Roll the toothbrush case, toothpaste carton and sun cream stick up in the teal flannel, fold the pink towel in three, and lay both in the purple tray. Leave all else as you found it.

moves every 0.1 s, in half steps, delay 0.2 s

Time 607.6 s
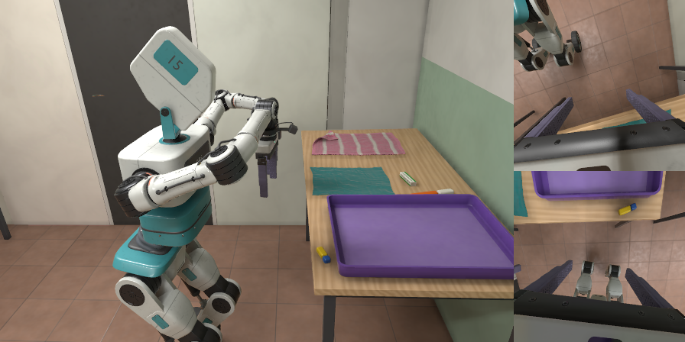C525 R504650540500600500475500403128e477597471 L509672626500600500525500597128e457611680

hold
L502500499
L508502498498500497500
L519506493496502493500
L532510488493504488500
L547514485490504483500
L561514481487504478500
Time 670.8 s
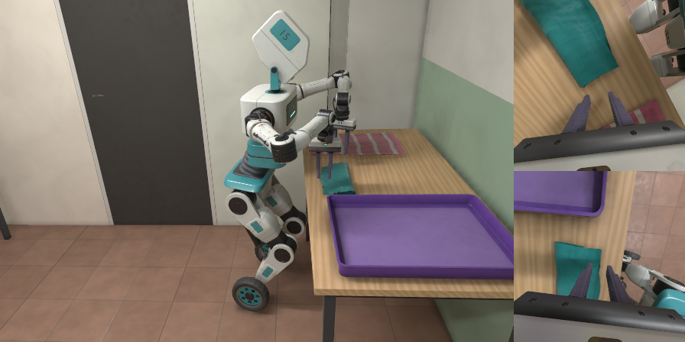C525 R566684621500600500401500515034e522625562 L601684687499600500418500557044e608612763

R528492525500502500500 L605494518501538497500
R527490526500504500500e536486518 L607494517499536498500
R526490529 L606494515499536498500
R526492533500502500500 L606492510501536497500
R526494533 L602492508501534497500
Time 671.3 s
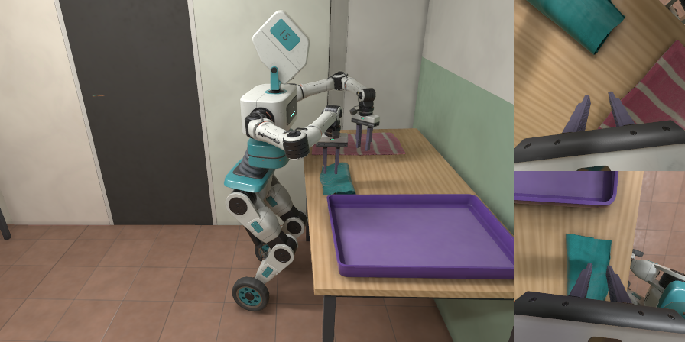C525 R574681628500600500402500518034e533622567 L630682693499600500442500581044e608615764

R521494527502502499500 L582494506501528497500
R514494520 L557496502501520497500
R508496509 L530498499501510497500
L511500498499504498500
hold
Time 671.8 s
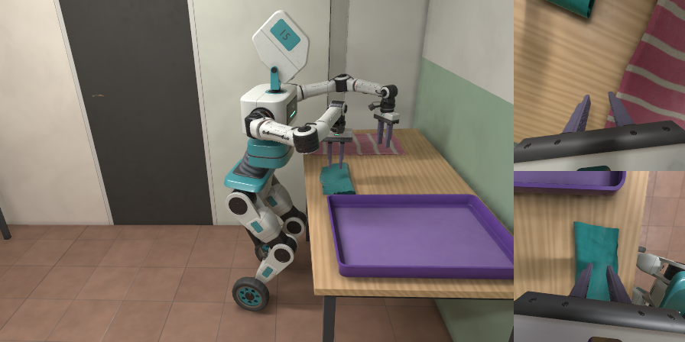C525 R580679635500600500402500520034e540621572 L652681694499600500464500593044e610616756

hold
B500500501
B497500508
B492500520
R499500503 L499498503 B487500535
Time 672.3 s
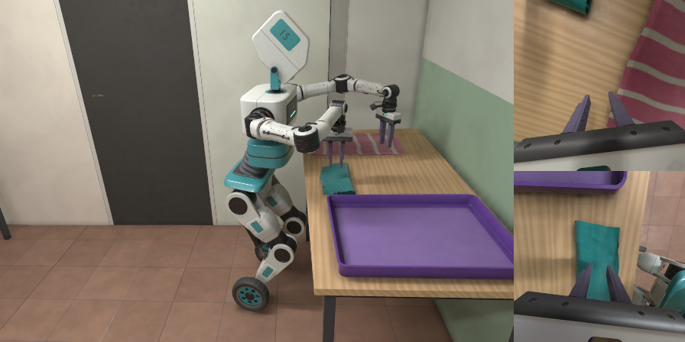C525 R580679636500600500402500519034e541621572 L652681695500600500464500593044e609616757

B483499548
L499500503 B480499558
R501500502 B477499565
L499500503 B475498570
B474498571
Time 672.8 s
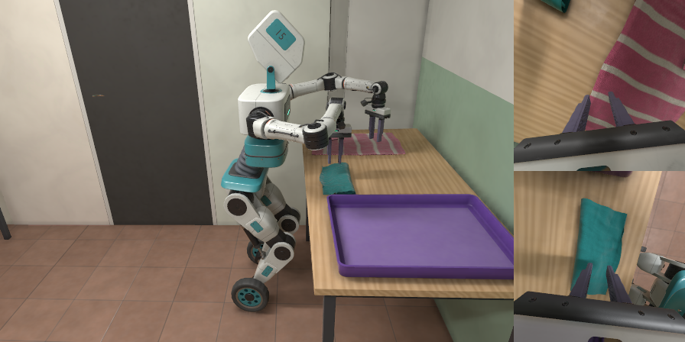C525 R581680652500600500400500502034e554621585 L642681722500600500449500586044e586616779

B475498569
L499500498 B477499564
B480499556
B484499546
R501500497 B489499533
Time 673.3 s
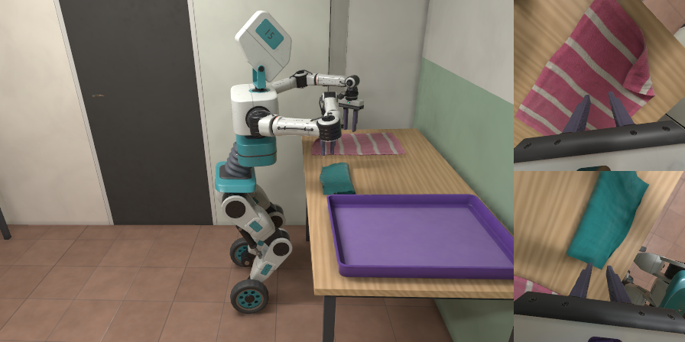C525 R576680677500600500403500476034e568621604 L617681761500600499428501570044e549616800

B494500519
L502500496
R499500498500502500500
hold
R500500500500500500500 L500500500
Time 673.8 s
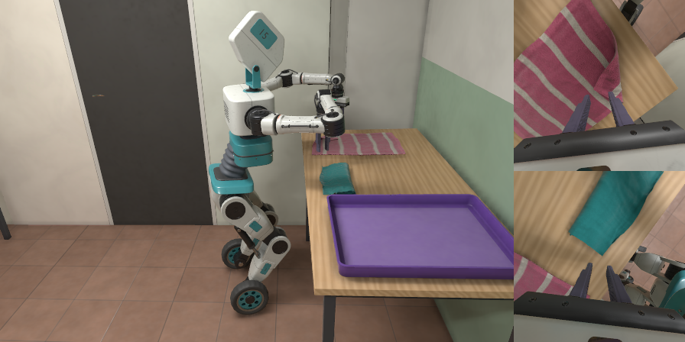C525 R573680684500600500405500468034e571621609 L607681771500600499423501563044e539616804

hold
hold
hold
L501518497500502500500
L502538496500504500500
L504554495500506500500
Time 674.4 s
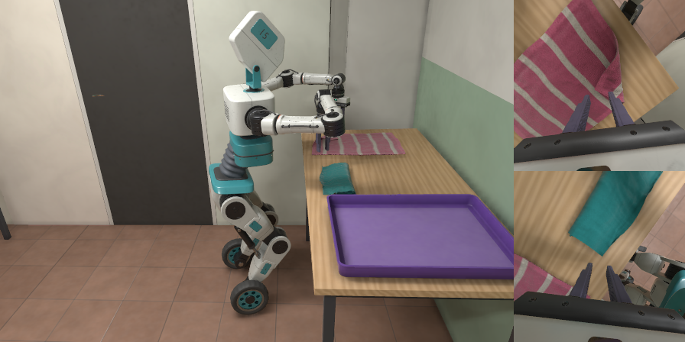C525 R573680684500600500405500469034e571621609 L607681771500600500423500563044e539617803

L503562494500506500500
L502558496
L502548499
L500532500
L500518500
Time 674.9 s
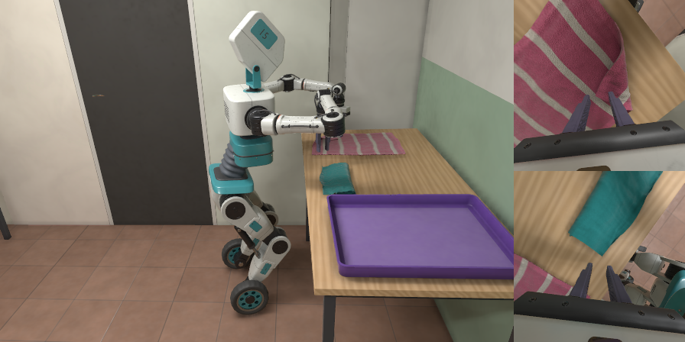C525 R573680684500600500405500469034e571621609 L608696770500600500425500567044e540624803

L500508500
L498506501500500500493
L498504504
L494504506500500500490
L492504507500500500490
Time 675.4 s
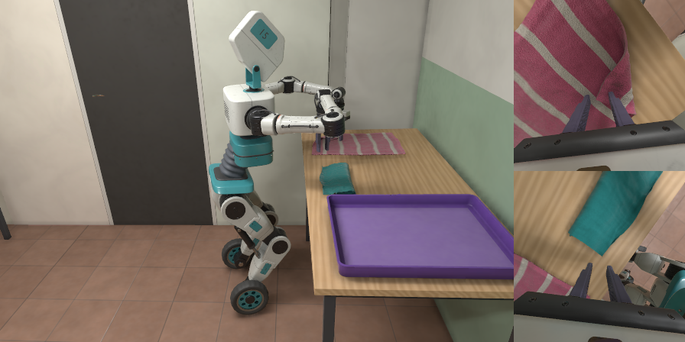C525 R573680684500600500405500469034e571621609 L608699770500600500425500567044e540625803

L492504507500500500478
L494504506
L492504507500500500490
L489504509500500500490
L489504509500500500494
